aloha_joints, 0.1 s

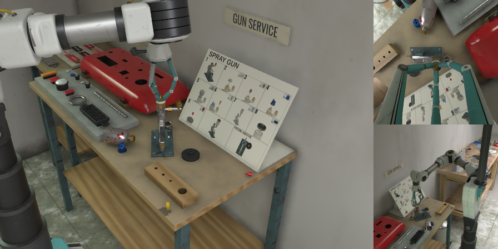R joints 98 34 -109 111 91 -74 51, 540 -96 167, 0 -1 -100, 91 41 -1, 11, tips 0 -12 199, 11 6 199, -10 7 199. Torso joints 472. Base. Camera -129 -1076 814, 53 65 -54, 78 -63 0
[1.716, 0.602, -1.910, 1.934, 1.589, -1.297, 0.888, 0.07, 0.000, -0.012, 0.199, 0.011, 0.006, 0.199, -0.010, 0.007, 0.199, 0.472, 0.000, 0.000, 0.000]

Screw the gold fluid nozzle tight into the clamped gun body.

[1.716, 0.598, -1.913, 1.933, 1.592, -1.295, 1.039, 0.00, 0.000, 0.003, 0.194, -0.008, -0.005, 0.191, 0.007, -0.004, 0.192, 0.472, 0.000, 0.000, 0.000]
